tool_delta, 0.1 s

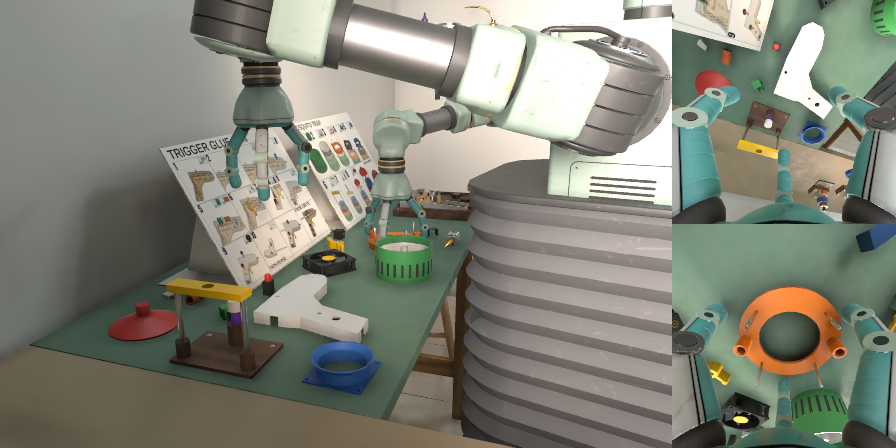R 117 361 1185, 0 100 1, 64 1 -76, 136, tips 0 -76 147, 66 38 146, -66 38 146. L -113 164 849, 0 100 0, 85 0 53, 109, tips 0 63 147, 54 -31 147, -54 -31 147. Base. Camera 385, -1 27 96, 100 3 0

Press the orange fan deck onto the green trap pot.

R500500504500500500501t500500500i500500500m500500500 L500500500500500500501t500500500i500500500m500500500 B500500500
